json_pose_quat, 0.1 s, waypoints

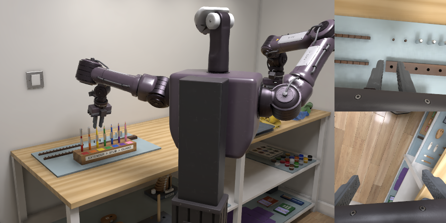R 490 -150 279, 0 0 -100, 0 100 0, 110. L 328 701 123, 15 29 -95, 88 -47 0, 22. Base. Camera -1082 -291 621, 89 38 -24, 39 -92 0
{"right": {"position": [0.490, -0.150, 0.279], "rotation": [0.001, 0.000, -1.000, 0.001], "gripper": 0.110}, "left": {"position": [0.328, 0.701, 0.123], "rotation": [0.085, -0.845, -0.509, -0.140], "gripper": 0.022}, "base": [0.000, 0.000, 0.000]}

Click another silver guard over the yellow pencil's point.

{"left": {"position": [0.397, 0.715, 0.095], "rotation": [0.084, -0.855, -0.490, -0.147]}, "base": [-0.001, 0.000, 0.000]}
